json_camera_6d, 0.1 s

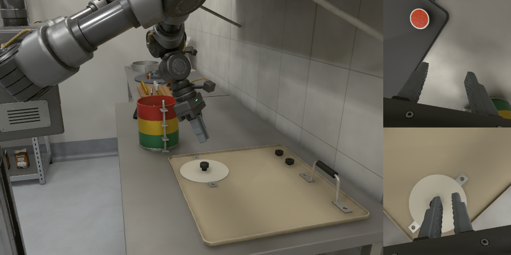R 33 27 936, 39 90 20, -32 33 -89, 16. L -41 -176 1417, 13 91 39, 40 31 -86, 54. Base. Camera 484, 0 -94 -35
{"right": {"position": [0.033, 0.027, 0.936], "rotation": [0.864, -0.279, -0.418, -0.322, 0.333, -0.886], "gripper": 0.016}, "left": {"position": [-0.041, -0.176, 1.417], "rotation": [0.908, -0.268, 0.321, 0.397, 0.310, -0.864], "gripper": 0.054}, "base": [0.000, 0.000, 0.000]}

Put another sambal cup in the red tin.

{"right": {"position": [0.033, 0.027, 0.937], "rotation": [0.864, -0.279, -0.418, -0.322, 0.332, -0.887], "gripper": 0.016}, "left": {"position": [-0.022, -0.180, 1.469], "rotation": [0.936, -0.262, 0.235, 0.315, 0.326, -0.891], "gripper": 0.055}, "base": [0.000, 0.000, 0.000]}
